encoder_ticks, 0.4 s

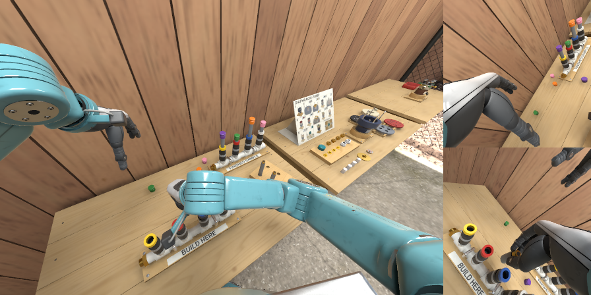R joints 51 8 -69 124 23 -102 52, 340 59 277, 0 -1 -100, 84 54 0, 14, tips 15 31 125, 21 59 125, 4 60 126. L joints 79 41 -52 127 59 -109 67, 441 172 439, 0 0 -100, -100 0 0, 96, tips 15 12 123, 21 -106 124, 4 -106 125. Torso joints 399. Base. Camera 122 -14 702, 72 -13 -68, -17 -98 0
2628,2140,1259,3459,2311,889,2645,14,15,31,125,21,59,125,4,60,126,2944,2519,1461,3488,2717,803,2806,96,15,12,123,21,-106,124,4,-106,125,399,0,0,2048

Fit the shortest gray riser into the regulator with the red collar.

2617,2106,1197,3365,2295,1006,2607,0,15,41,122,21,53,123,4,54,124,2944,2519,1462,3488,2718,802,2806,96,15,12,123,21,-106,124,4,-106,125,399,0,0,2048
